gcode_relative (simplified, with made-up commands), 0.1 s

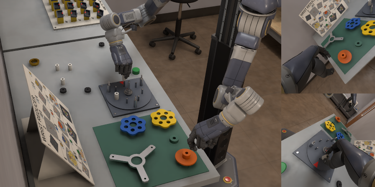R 353 -193 77, 2 0 -100, 17 99 0, 6, tips 15 31 124, 16 58 125, 7 45 62, -10 43 56, -22 42 51. L 441 347 133, 0 0 -100, -82 57 0, 41, tips 15 -19 124, 23 -75 125, 7 -75 126, -10 -40 66, -22 -39 60. Base. Camera 1252 922 1125, -52 -58 -63, -76 64 4

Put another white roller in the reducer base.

T1 G91 G1 X-0.2 Y-0.1 Z-2.4 A0.0 B0.0 C0.0 S0.0
T2 G91 G1 X0.0 Y0.0 Z0.0 A0.0 B0.0 C0.0 S40.5
